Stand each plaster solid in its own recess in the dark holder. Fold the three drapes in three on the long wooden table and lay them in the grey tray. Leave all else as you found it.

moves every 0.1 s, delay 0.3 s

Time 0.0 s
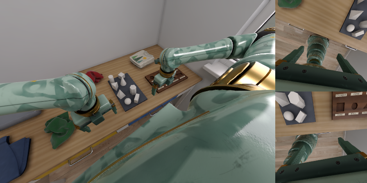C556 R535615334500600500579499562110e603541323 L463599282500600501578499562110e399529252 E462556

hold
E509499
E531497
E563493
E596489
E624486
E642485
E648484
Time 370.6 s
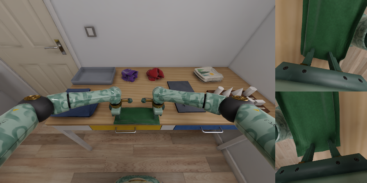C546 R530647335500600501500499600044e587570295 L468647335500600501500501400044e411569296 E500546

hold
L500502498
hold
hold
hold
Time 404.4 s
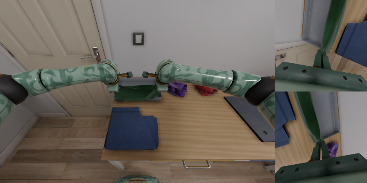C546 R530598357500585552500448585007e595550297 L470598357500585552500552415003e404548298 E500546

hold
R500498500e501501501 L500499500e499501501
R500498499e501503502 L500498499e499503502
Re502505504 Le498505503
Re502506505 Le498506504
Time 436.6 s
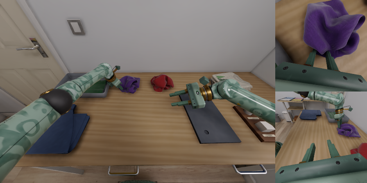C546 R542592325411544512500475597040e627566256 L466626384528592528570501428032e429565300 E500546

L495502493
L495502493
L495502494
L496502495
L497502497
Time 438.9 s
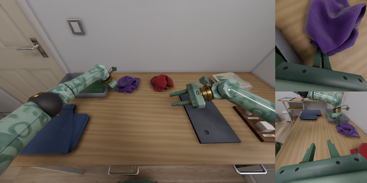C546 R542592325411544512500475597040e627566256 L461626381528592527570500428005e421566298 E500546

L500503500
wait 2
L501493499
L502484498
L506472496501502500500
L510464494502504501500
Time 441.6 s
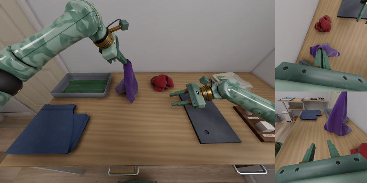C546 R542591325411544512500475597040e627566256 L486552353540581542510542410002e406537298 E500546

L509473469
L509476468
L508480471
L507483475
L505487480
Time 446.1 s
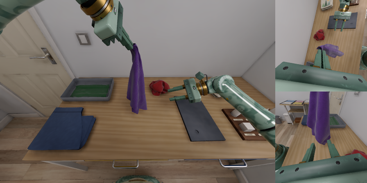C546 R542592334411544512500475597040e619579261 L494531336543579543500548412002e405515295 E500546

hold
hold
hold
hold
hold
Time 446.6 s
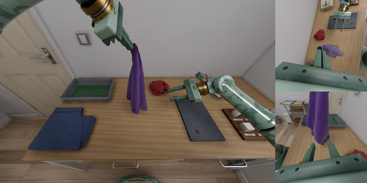C546 R542592334411544512500475597040e619579261 L494531336543579543500548412002e405515295 E500546

hold
hold
hold
hold
hold
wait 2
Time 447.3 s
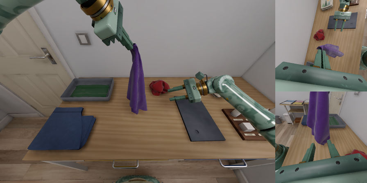C546 R542592334411544512500475597040e619579261 L494531336543579543500548412002e405515295 E500546

hold
hold
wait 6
L500499499502505502500
L500499499504510505500
L500500499508515508500
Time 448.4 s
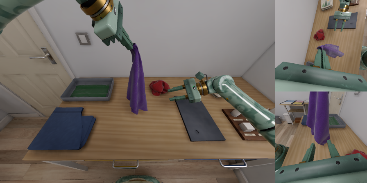C546 R542592334411544512500475597040e619579261 L494531336543579543500548412002e405515295 E500546

L500500499510519510500
L500500499512523512500
L500499500514525514500
L500500500515526514500
L500499499515526514500
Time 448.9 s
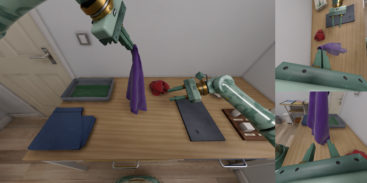C546 R542592334411544512500475597040e619579261 L494531336544579543473557422002e406518297 E500546

L499499499514526514500
L500499499514527514500
L500499500514527514500
L500500500514526514500
L500499499515526514500
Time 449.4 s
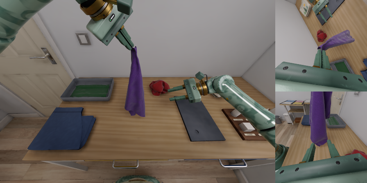C546 R542592334411544512500475597040e619579261 L494531336543579543429559462002e408522298 E500546

L500500499515526514500
L500499499513524513500
L500500500511522512500
L500499500509517510500
L500499499507512507500
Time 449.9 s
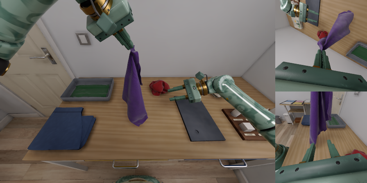C546 R542592334411544512500475597040e619579261 L494531336544579543410541515002e410526300 E500546

L500499499504507503500
hold
L500500500500500500500
hold
hold
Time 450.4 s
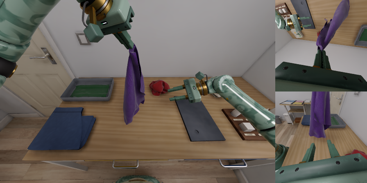C546 R542592334411544512500475597040e619579261 L494531336544579543413526541002e410527301 E500546

hold
hold
hold
hold
hold
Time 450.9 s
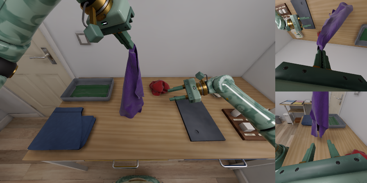C546 R542592334411544512500475597040e619579261 L494531336544579543412526540002e411527301 E500546

hold
hold
hold
hold
hold
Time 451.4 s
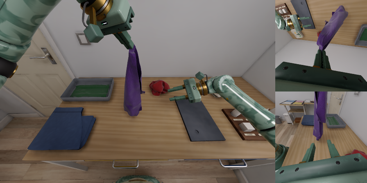C546 R542592333411544512500475597040e619579261 L494531336544579543412526540002e411527301 E500546

hold
hold
hold
hold
hold
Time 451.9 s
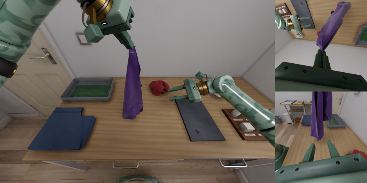C546 R542592334411544512500475597040e619579261 L494531336544579543412526540002e411527301 E500546

hold
hold
hold
hold
hold
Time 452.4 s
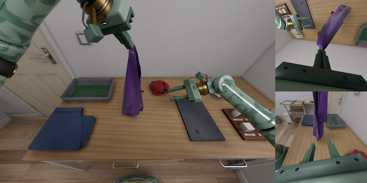C546 R542592333411544512500475597040e619579261 L494531336544579543412526540002e411527301 E500546

hold
hold
hold
hold
hold
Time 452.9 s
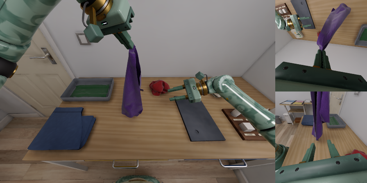C546 R542592334411544512500475597040e619579261 L494531336544579543412526540002e411527301 E500546

hold
hold
hold
hold
hold
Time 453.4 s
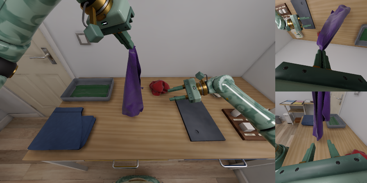C546 R542592334411544512500475597040e619579261 L494531336544579543412526540002e411527301 E500546

hold
hold
hold
hold
hold
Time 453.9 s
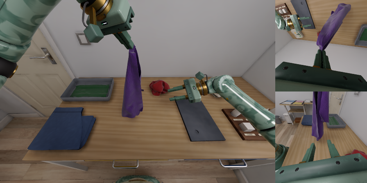C546 R542592334411544512500475597040e619579261 L494531336544579543412526540002e411527301 E500546

hold
hold
hold
hold
hold
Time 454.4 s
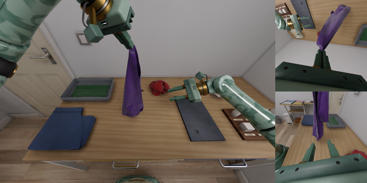C546 R542592333411544512500475597040e619579261 L494531336544579543412526540002e411527301 E500546

hold
hold
hold
hold
hold
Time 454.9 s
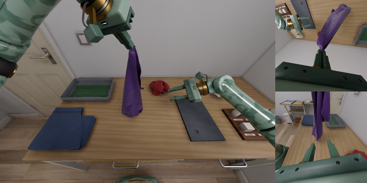C546 R542592334411544512500475597040e619579261 L494531336544579543412526540002e411527301 E500546

hold
hold
hold
hold
hold
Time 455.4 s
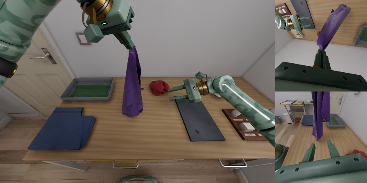C546 R542592334411544512500475597040e619579261 L494531336544579543412526540002e411527301 E500546

hold
hold
hold
hold
hold
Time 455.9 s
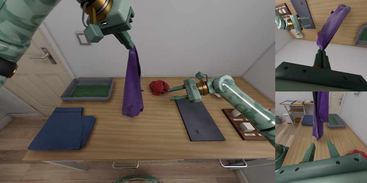C546 R542592334411544512500475597040e619579261 L494531336544579543412526540002e411527301 E500546

hold
hold
hold
hold
hold
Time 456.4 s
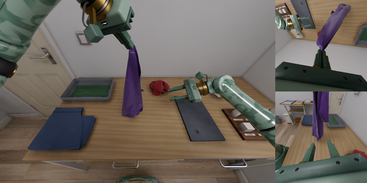C546 R542592334411544512500475597040e619579261 L494531336544579543412526540002e411527301 E500546

hold
hold
hold
hold
hold
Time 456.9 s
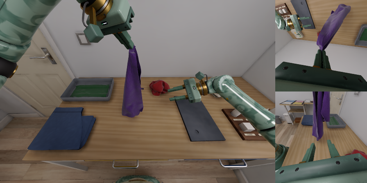C546 R542592334411544512500475597040e619579261 L494531336544579543412526540002e411527301 E500546

hold
hold
hold
hold
hold
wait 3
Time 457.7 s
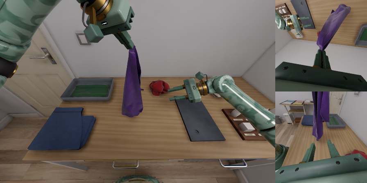C546 R542592333411544512500475597040e619579261 L494531336544579543412526540002e411527301 E500546

hold
R496498499499503501500
R491496499498506502497
R486495498497510503500
R483493498497512504500
R481492497496514505500
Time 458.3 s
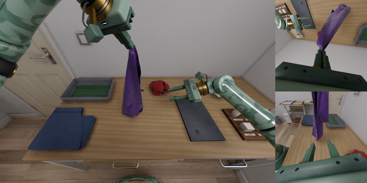C546 R541592333411543514503476597040e619579260 L494531336544579543412526540002e411527301 E500546

R481492498496514505500
R481493498496514505500
R481493497496514505497
R482493497497514505500
R482492497497514505500
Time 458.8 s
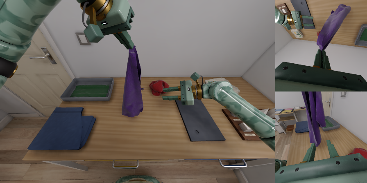C546 R532589333413538531527484595037e620581257 L494531336544579543412526540002e411527301 E500546

R481492497496514505500
R482492497496513505500
R485494498497512505500
R487494499497511504497
R490496499498509503497
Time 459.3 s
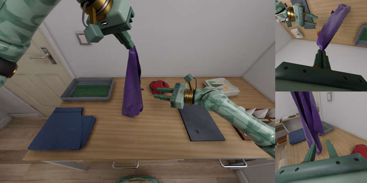C546 R522585332420534550551493586034e616586256 L494531336544579543412526540002e411527301 E500546

R493497499498506502497
R497498499499503501500
hold
hold
hold
